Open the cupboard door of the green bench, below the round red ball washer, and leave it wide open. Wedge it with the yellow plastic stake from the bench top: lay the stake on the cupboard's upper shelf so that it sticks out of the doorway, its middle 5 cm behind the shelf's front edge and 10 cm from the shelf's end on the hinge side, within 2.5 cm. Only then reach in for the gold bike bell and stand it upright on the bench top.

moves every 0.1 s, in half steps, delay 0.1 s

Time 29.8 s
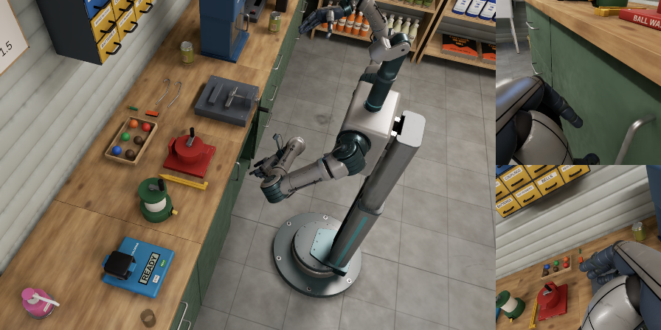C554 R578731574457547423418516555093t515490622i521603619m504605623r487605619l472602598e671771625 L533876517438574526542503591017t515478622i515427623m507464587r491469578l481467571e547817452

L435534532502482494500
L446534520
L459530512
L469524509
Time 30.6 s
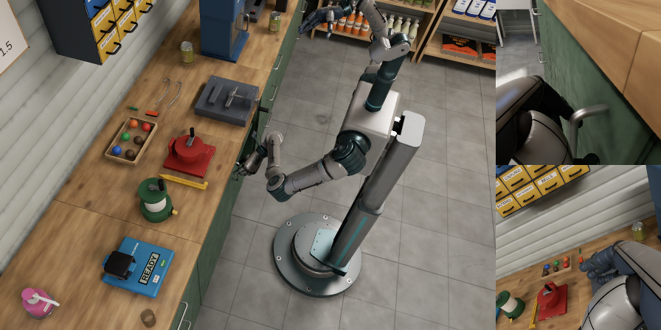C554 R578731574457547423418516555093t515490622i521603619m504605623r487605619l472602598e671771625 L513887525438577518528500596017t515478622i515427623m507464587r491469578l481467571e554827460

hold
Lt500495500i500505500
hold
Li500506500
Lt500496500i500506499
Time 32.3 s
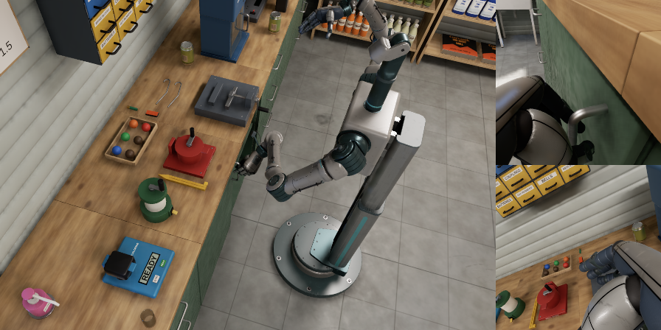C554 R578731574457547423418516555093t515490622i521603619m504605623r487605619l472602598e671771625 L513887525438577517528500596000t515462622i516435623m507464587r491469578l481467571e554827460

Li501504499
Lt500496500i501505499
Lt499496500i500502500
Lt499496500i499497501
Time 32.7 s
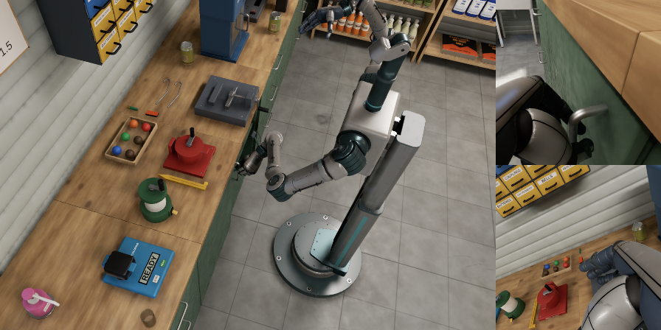C554 R578731574457547423418516555093t515490622i521603619m504605623r487605619l472602598e671771625 L513887525438577517528500596000t516460622i516438622m507463587r491469578l481467571e554827460

Li499497501
Li500503499
Li501504499
hold
Li499496501
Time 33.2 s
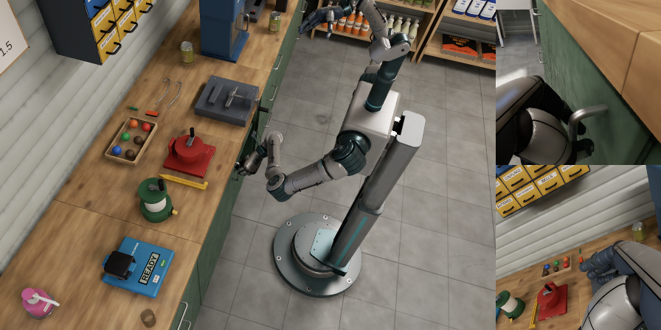C554 R578731574457547423418516555093t515490622i521603619m504605623r487605619l472602598e671771625 L513887525438577517528500596000t515460623i516440622m506463587r491469578l481467571e554827460

Li499495501
hold
Li500501500
Li501504500
Li501504499
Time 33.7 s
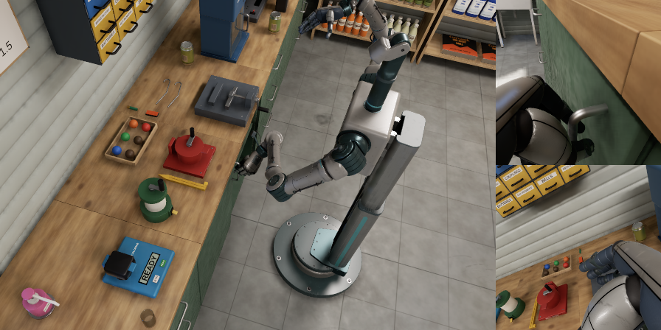C554 R578731574457547423418516555093t515490622i521603619m504605623r487605619l472602598e671771625 L513887525438577517528500596000t515460623i515436622m506463587r491469578l481467571e554827460

Li501505499
hold
Li499496501
Li499495501
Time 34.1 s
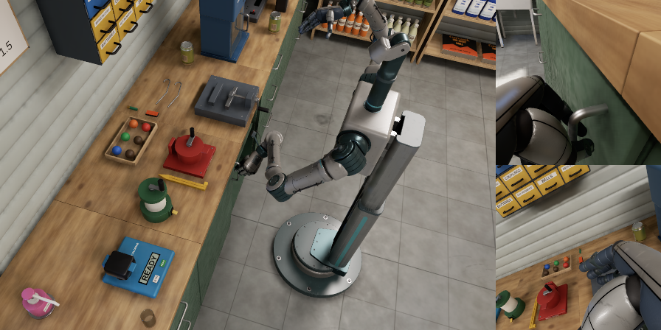C554 R578731574457547423418516555093t515490622i521603619m504605623r487605619l472602598e671771625 L513887525438577517528500596000t515460623i517442621m506463587r491469578l481467571e554827460

Li500501500
hold
hold
Li501504499
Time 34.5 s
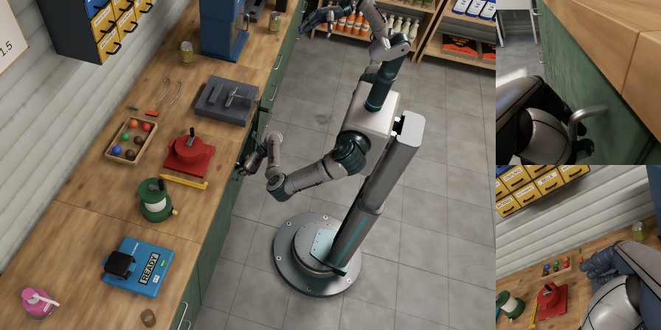C554 R578731574457547423418516555093t515490622i521603619m504605623r487605619l472602598e671771625 L513887525438577517528500596000t515460623i516441622m506463587r491469578l481467571e554827460

L504500498500502500500i501504499
L515500493500504500500
L527500487500506500500i500501500e504504478
L540500482501510498500t499496498i499497501
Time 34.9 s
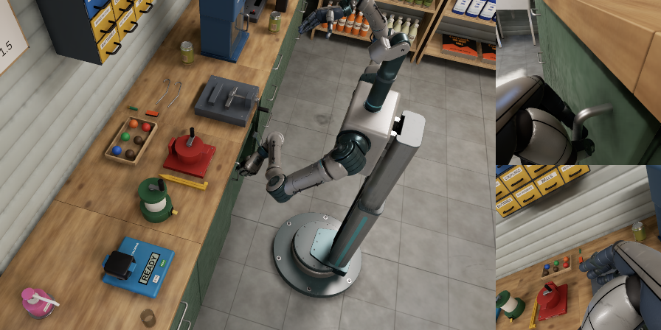C554 R578731574457547423418516555093t515490622i521603619m504605623r487605619l472602598e671771625 L515887524438577518529500596000t516460624i517445621m506463587r491469578l481467571e554827459

L556502474501514498500t500478490i502513495m500501498r500501498l501501499
L567500465500518500500t504463479i505530486m500502496r500501496l502501496
L578500457500522500500t507457468i509540474m500502496e506494447
L584502449500524500500t506459470m500502496r500501496l502501496e512494439
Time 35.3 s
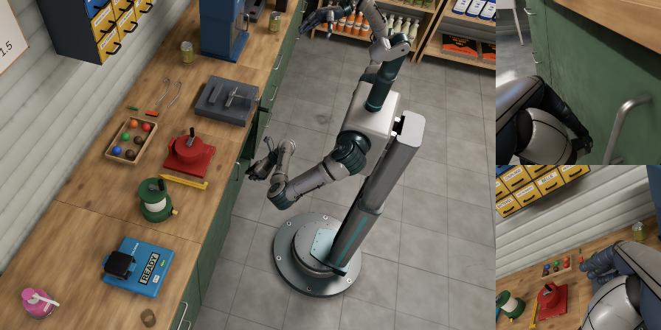C554 R578731574457547423418516555093t515490622i521603619m504605623r487605619l472602598e671771625 L528886519441577526541500591000t516456621i518447620m506463586r492469576l482468568e554826451

L588502440500526500500t507458469i508537474m500502496r500501496l502501496e515492435
L588502436500526500500m500502496r500501496l501501496e516488433
L584502432499526502500i509537474m500502496r500501496l501501496e519486432
L581502425497526500500t507460472i508534477m501502496r500501496l501500496e523480428
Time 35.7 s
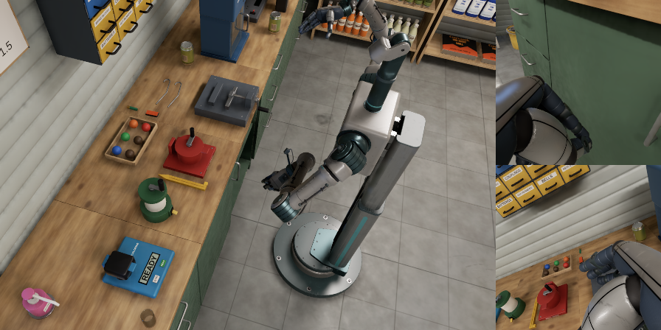C554 R578731574457547423418516555093t515490622i521603619m504605623r487605619l472602598e671771625 L547887506447576538558499582000t515457622i518449619m506463583r492470572l483470563e557824436

L576500422498526499500t505467478i506527483m501502496r500501496l501500496e527474426
L574500418500526500500t504474485i505519489m501501496r500501496l501500496e529466422
L569500414500526500500t503480488i504514492r500501496l500500496e532456422
L564502411500526500500t501488494i502506497m500501496r500500496l500500496
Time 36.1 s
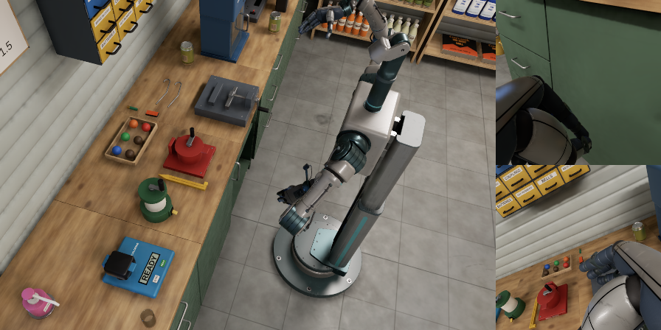C554 R578731574457547423418516555093t515490622i521603619m504605623r487605619l472602598e671771625 L564887490456577547573500569000t515456621i517448620m506463582r492472568l484470558e563819420

L560502407500528500500t500499498i501498500m500501496r500500496l500500497
L554500405500528500500i501497500m500501496l500499500
L549500402500526500500t499504501i498483503m500500508r499497513l499498516
L545500400500526500500i498484503m500500509
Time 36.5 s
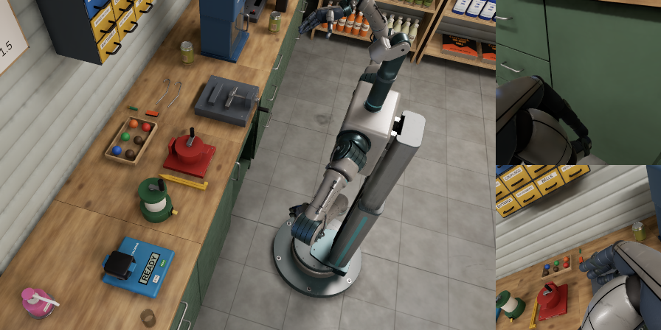C554 R578731574457547423418516555093t515490622i521603619m504605623r487605619l472602598e671771625 L577887470466577555585500552000t515457620i518444620m506464578r492472565l483470555e571805405

L539500398500526500500l499498513
L535500394500528500500t500500501
L529500395500528500500i499499500
L526500393500526500500t499500499i499497500
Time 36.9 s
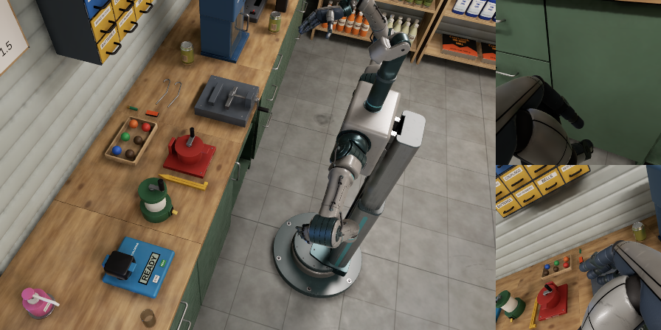C554 R578731574457547423418516555093t515490622i521603619m504605623r487605619l472602598e671771625 L586887448478577560594500534000t515461622i516429623m506464586r491469579l482468570e581787394

L518500392501526498500t500498498i500501500m500501499r500501497l500500499
L514500389501528498500m500502496r500501496l501500497e518460496
L508500390500528500500t500492496i500508499l501501497
L501500392500526500500t500497499i500502500m500502496r500501496l502501496
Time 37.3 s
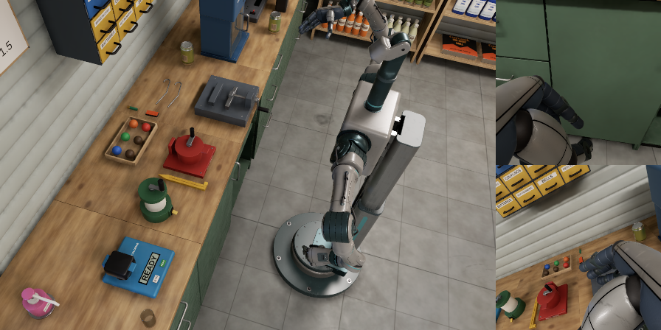C554 R578731574457547423418516555093t515490622i521603619m504605623r487605619l472602598e671771625 L591887424491577564599500514000t515460621i516430623m506465584r491469577l482468568e588775391

L494500392500526500500t499499500i500499500m500502496r500501496l501501496
L488498393500526500500i500497500m500502496r500501496
L485500391500526500500m500502496r500501496
L480500392499526502500t499498499m500501496r500500497
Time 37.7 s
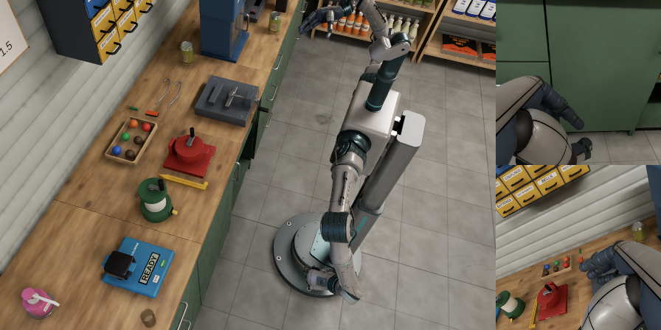C554 R578731574457547423418516555093t515490622i521603619m504605623r487605619l472602598e671771625 L591887400504577564600500494000t515459621i516431623m506466582r491470573l483469563e587776391

L473500397499526502500t499498499r500500497
L470500405500524500500e477576518
L471502420500522500500
L474502434499518502500
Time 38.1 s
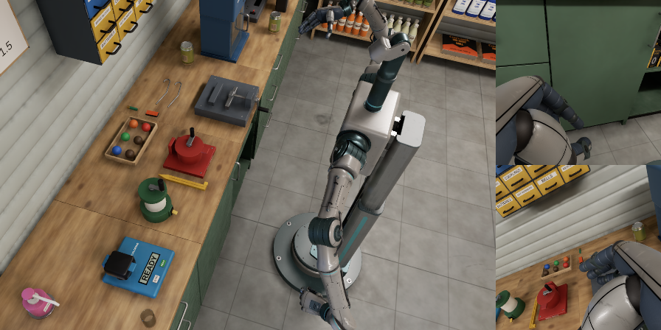C554 R578731574457547423418516555093t515490622i521603619m504605623r487605619l472602598e671771625 L586887379516576563597500475000t514458620i516431622m506466579r491470571l483469563e582789394

L476500451499514502500
L483500463499510502500
L489502477
L494502491499502502500
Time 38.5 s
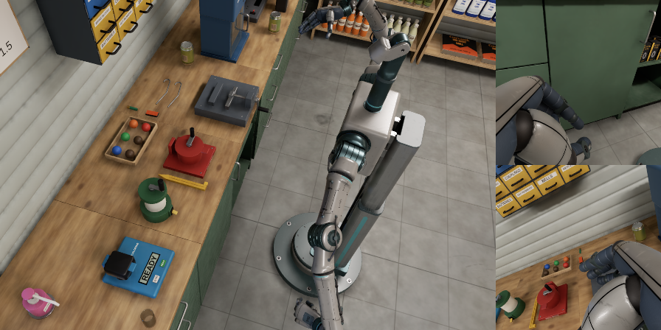C554 R578731574457547423418516555093t515490622i521603619m504605623r487605619l472602598e671771625 L582887369522576561594500466000t514458620i516431622m506466579r491470571l483469563e585804397

hold
hold
hold
hold
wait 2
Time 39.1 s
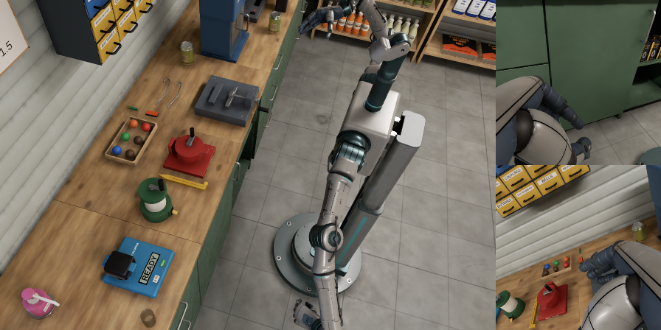C554 R578731574457547423418516555093t515490622i521603619m504605623r487605619l472602598e671771625 L582887368522577560594500466000t514458620i516431622m506466579r491470571l483469563e586806397

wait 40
L490516525505492504500r500500499
L480534552507486507500t499505501i499498501m500500501r500500501l500500502
L470546572510480510500t499514501i499496500m500499505r500499503
L466548581512478511500t499519501i499496500m500499506r500500505l500500505
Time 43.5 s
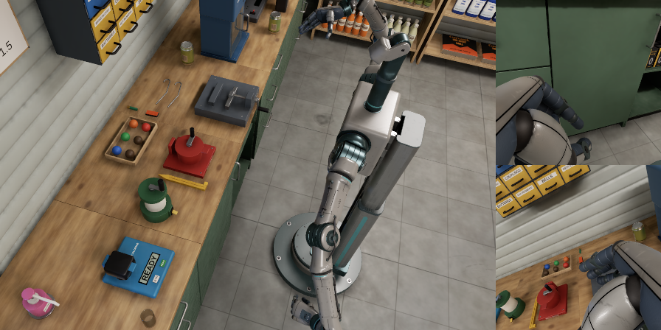C554 R578731574457547423418516555093t515490622i521603619m504605623r487605619l472602598e671771625 L579890373517575563595504470000t514459620i516430623m506466579r492470571l483469563e583805398

L464550590511476513500t500516501i500497500r500499503l500500505
L465548593509476511500m500499503r500499503
L465544593507478510500m500499502r500499502l500499503e485496507
L463542592505478511500t501501500
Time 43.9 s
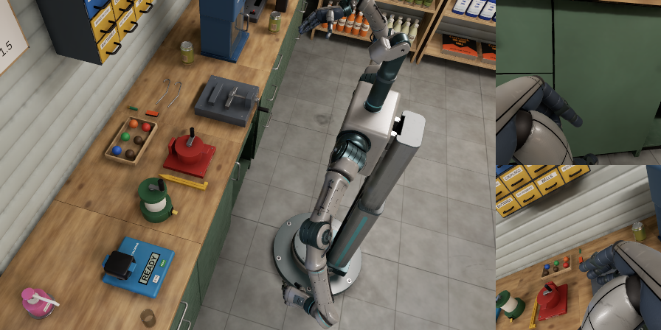C554 R578731574457547423418516555093t515490622i521603619m504605623r487605619l472602598e671771625 L571901393499571571598514488017t513477622i515426623m506465585r492470576l482470568e578805400

L463540596503476510500
L464538597504476508500l500499501
L463536599504476508500i500501500l500499501
L463534599501478508500
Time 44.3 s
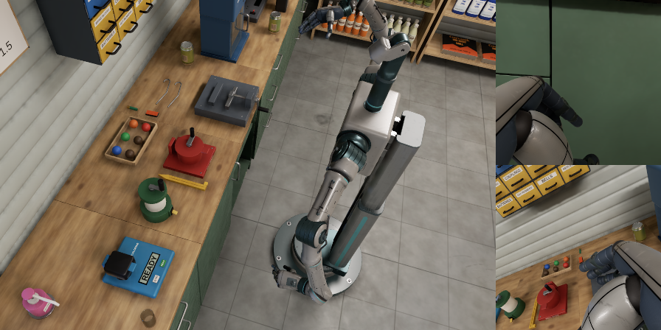C554 R578731574457547423418516555093t515490622i521603619m504605623r487605619l472602598e671771625 L561910416479567571597521508018t514478622i515426623m506464586r492469578l482469569e575806403

L465532600500478507500t501500500l500499501
L463528602500476507500
L466520601499476504500
L465514606500474503500e488524526
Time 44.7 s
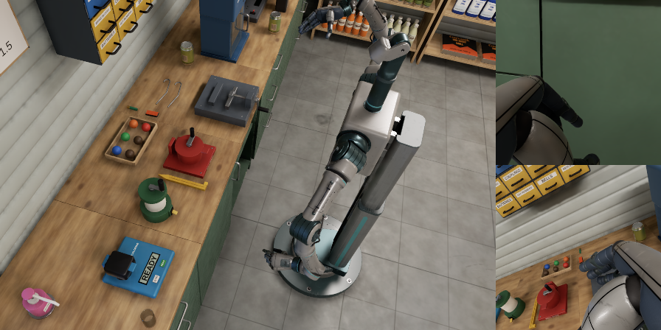C554 R578731574457547423418516555093t515490622i521603619m504605623r487605619l472602598e671771625 L552916438464566566593527525018t515478622i515426623m506464586r492469578l482468570e571812408

L466504609502470501500
L470494607501470498500
L470480607502468497500
L472470603504466495500
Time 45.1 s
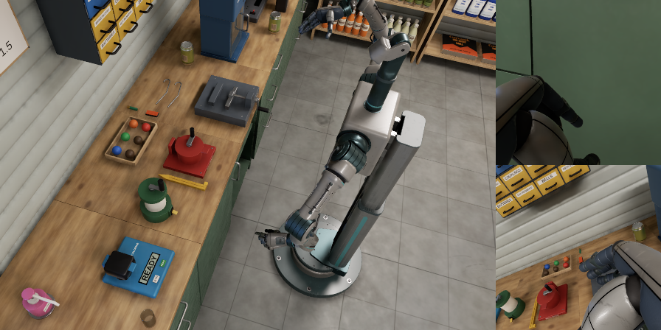C554 R578731574457547423418516555093t515490622i521603619m504605623r487605619l472602598e671771625 L544916461450565557585526545018t515478622i515426623m506464586r492469578l482468570e568817414

L475460603503466492500e486516529
L479450601504466491500
L480440592504466491500
L483432589505466489500
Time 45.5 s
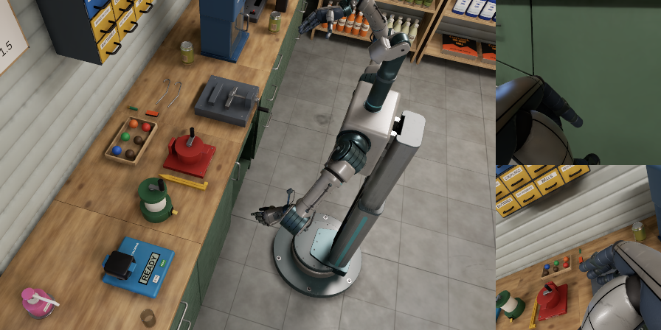C554 R578731574457547423418516555093t515490622i521603619m504605623r487605619l472602598e671771625 L538907482441567545572520566018t515478622i515426623m506464586r492469578l482468570e564820421

L484426587507464487500
L484426584507464487500e475512556
L481426585507466487500e472510566
L477428587507466487500e464502580
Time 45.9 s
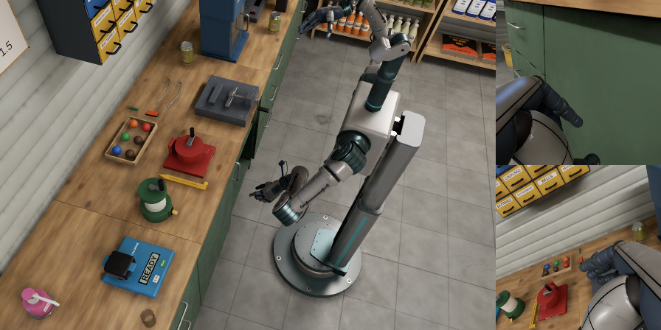C554 R578731574457547423418516555093t515490622i521603619m504605623r487605619l472602598e671771625 L534891500437571532554510584018t515478622i515427623m506464586r492469578l482468570e558822431

L468438588507464487500
L458452588507466487500
L450484570507476490500
L443514548504486495500e518528540
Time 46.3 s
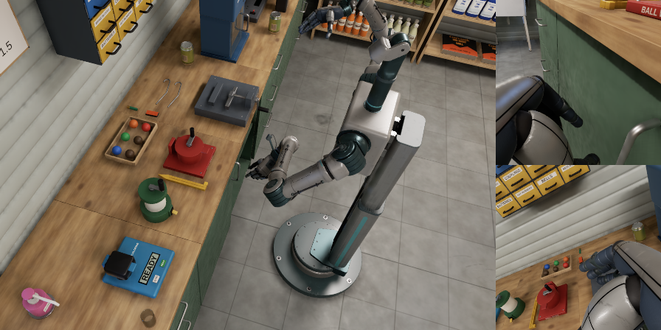C554 R578731575457547423418516555093t515490622i521603619m504605623r487605619l472602598e671771625 L526879518438576520532502595018t515478622i515427623m506464586r492469578l482468570e550821451

L450528525501492498500e526534522
L462528512
L467526508
L474522506
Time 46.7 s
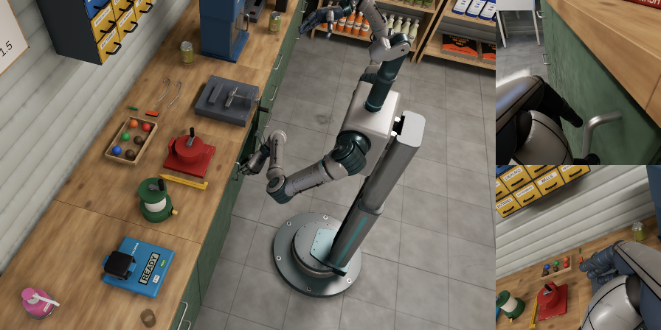C554 R578731574457547423418516555093t515490622i521603619m504605623r487605619l472602598e671771625 L517884523438577517527500596018t515478622i515427623m506464586r492469578l482468570e554827458

L486512502
hold
L498500499
hold
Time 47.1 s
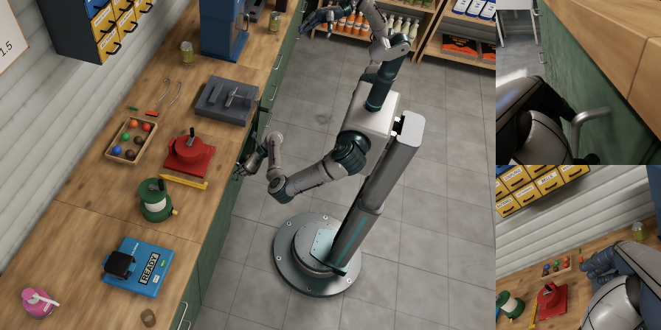C554 R578731574457547423418516555093t515490622i521603619m504605623r487605619l472602598e671771625 L514886524438577517527500596018t515478622i515427623m506464586r492469578l482468570e555829459

Lt500496500i500510499
hold
Lt500496500
Lt500496500
hold
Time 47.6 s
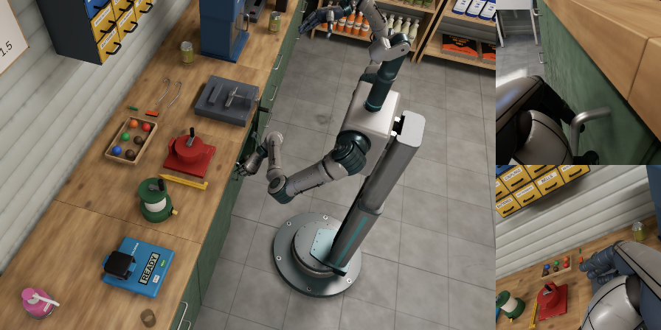C554 R578731574457547423418516555093t515490622i521603619m504605623r487605619l472602598e671771625 L514886524438576517527500596010t515475622i515436622m506464586r492469578l482468570e555829459

Lt500496500
Lt500496500i500496500
Lt500496500
Lt500496500
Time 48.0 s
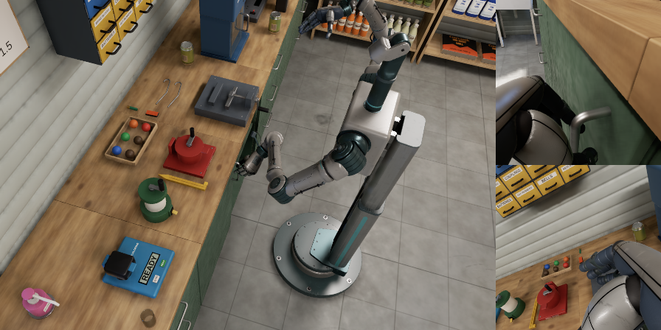C554 R578731574457547423418516555093t515490622i521603619m504605623r487605619l472602598e671771625 L514886524438576517527500596006t515471622i516436622m506464586r492469578l482468570e556829459

Lt500496500i500495500
Lt499496500i499494500
Lt499496500
Lt500496500i500495500
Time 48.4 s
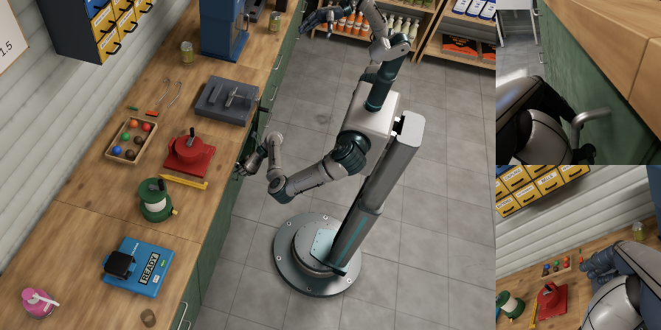C554 R578731574457547423418516555093t515490622i521603619m504605623r487605619l472602598e671771625 L514886524438576517527500596004t516467622i516431622m506464587r492469578l482468570e556829459

Lt500497500
Lt500497500i500497500
Lt500497500i500498500
Lt500497500
Lt500501500
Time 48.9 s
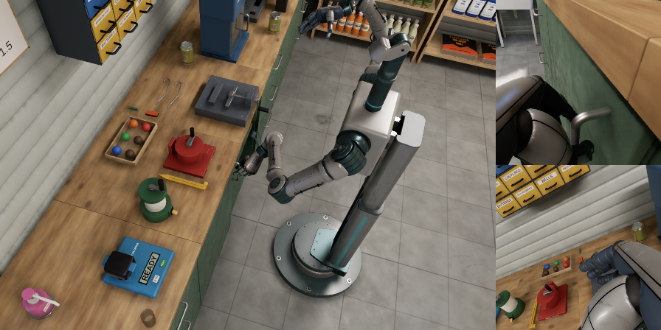C554 R578731574457547423418516555093t515490622i521603619m504605623r487605619l472602598e671771625 L514886524438576517527500596002t515462622i515424622m506464587r492469578l482468570e556829459

Lt501490495i501511499m500501498r500500498l501500499
Lt503475487i503528495m500502496r500501496l501501497
Lt506463475i506542485m500502496l501501496
Lt505467477m500502496r500501496l502501496
Lt502476486i502516494m500502496r500501496l502500496
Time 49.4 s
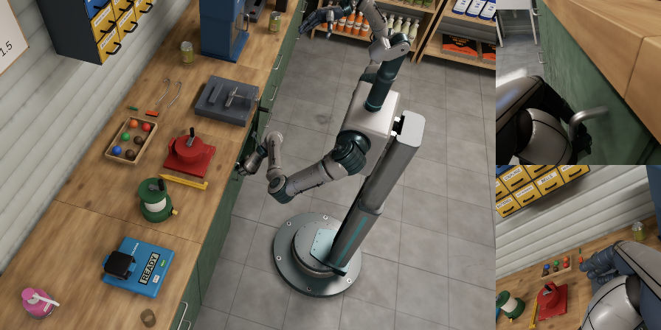C554 R578731575457547423418516555093t515490622i521603619m504605623r487605619l472602598e671771625 L513887525438576518528500596000t518454619i517444620m506464585r492470575l482468567e556829459

Lt500485492i501506498m500502496r500501496l502500496
Lt496512503i498486503m500499503r500499504l499499506
R501500498 Lt497512503i499488503m500499504
Li499489503
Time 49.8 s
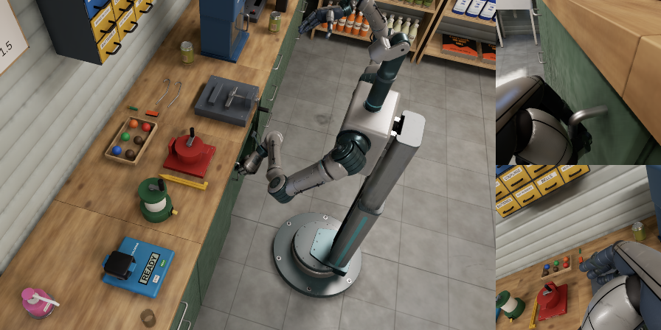C554 R578731575457547423418516555093t515490622i521603619m504605623r487605619l472602598e671771625 L513886525438576518527500596000t518455619i517443620m506465583r492470573l484469564e556829459

Li499496501
Li500503500
Li500505499
Li501505499
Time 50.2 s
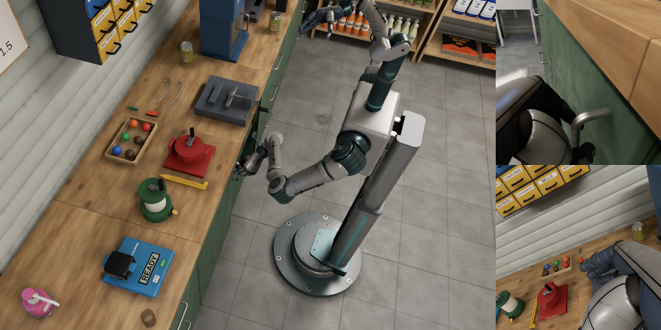C554 R578731574457547423418516555093t515490622i521603619m504605623r487605619l472602598e671771625 L514886524438576517527500596002t515465622i515432623m506464587r492469578l482468570e555829459

Lt499501500
Li500499500
Lt500501500i499497500
Li499497501
hold
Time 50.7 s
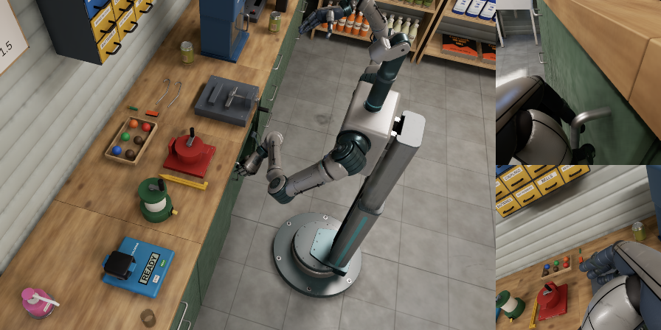C554 R578731574457547423418516555093t515490622i521603619m504605623r487605619l472602598e671771625 L514886524438576517527500596001t515466622i516436622m506464587r492469578l482468570e555829459

hold
Li500503499
Li501505499
Li500503499
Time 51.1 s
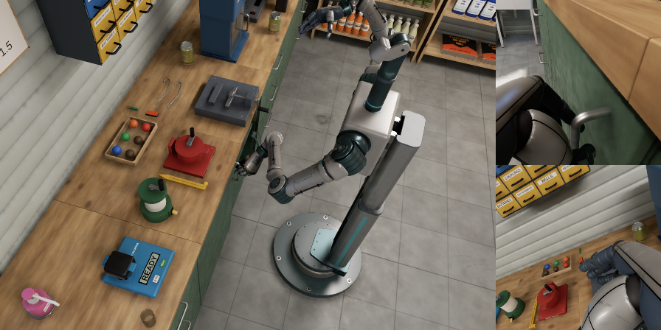C554 R578731574457547423418516555093t515490622i521603619m504605623r487605619l472602598e671771625 L514886524438576517527500596002t515467622i515435623m506464587r492469578l482468570e556829459

Lt500501500i500498500
Li499496501
hold
hold
Li500503500
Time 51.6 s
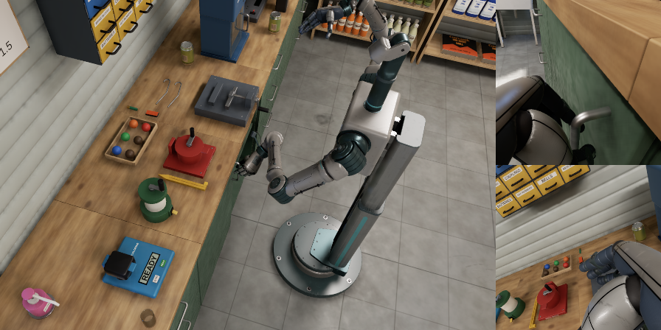C554 R578731574457547423418516555093t515490622i521603619m504605623r487605619l472602598e671771625 L514886524438576517527500596003t515467622i515434623m506464587r492469578l482468570e556829459

Li501505499
hold
hold
Lt500501500i499498500
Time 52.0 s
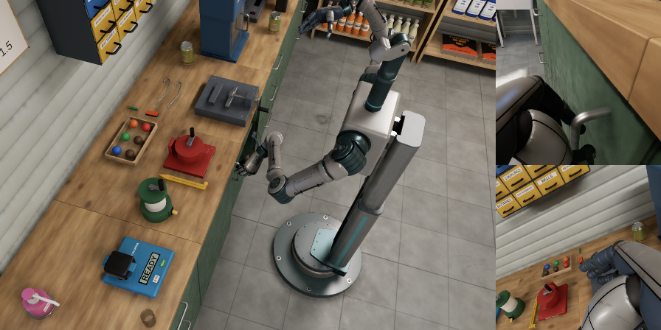C554 R578731574457547423418516555093t515490622i521603619m504605623r487605619l472602598e671771625 L514886524438576517527500596001t515468622i516438622m506464587r492469578l482468570e556829459

Li499496501
hold
hold
Li500502500
Li500504499
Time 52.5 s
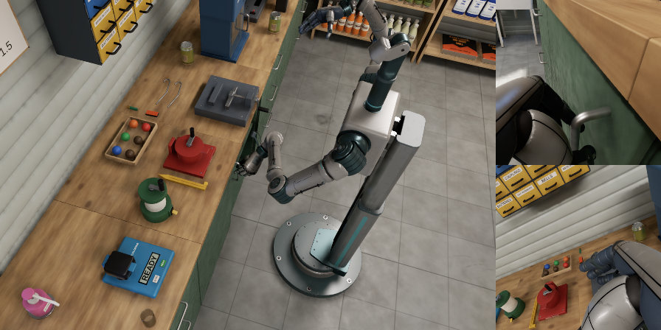C554 R578731574457547423418516555093t515490622i521603619m504605623r487605619l472602598e671771625 L514886524438576517527500596004t515468622i515435623m506464587r492469578l482468570e556829459

Li501505499
hold
Li499498500
Li499496501
hold
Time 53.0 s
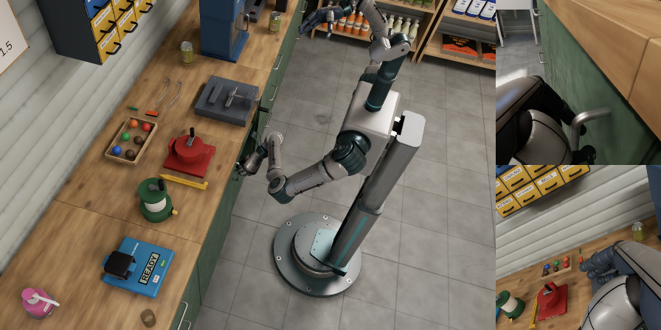C554 R578731574457547423418516555093t515490622i521603619m504605623r487605619l472602598e671771625 L514886524438576517527500596002t515468622i516439622m506464587r492469578l482468570e556829459

Lt500501500
Li500502500
Li500504499
Li500505499
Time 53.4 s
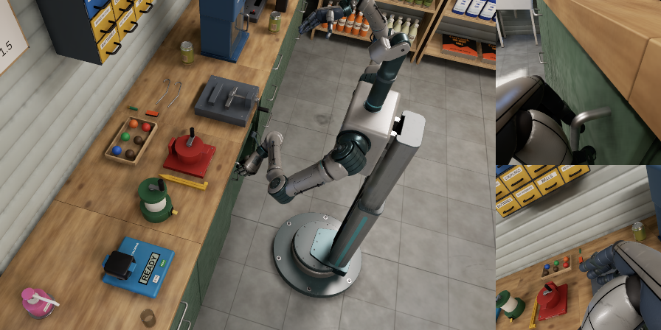C554 R578731574457547423418516555093t515490622i521603619m504605623r487605619l472602598e671771625 L514886524438576517527500596004t515469622i516436622m506464587r492469578l482468570e556829459

Li500504499
Li499497500
hold
Li499496501
Li499496501
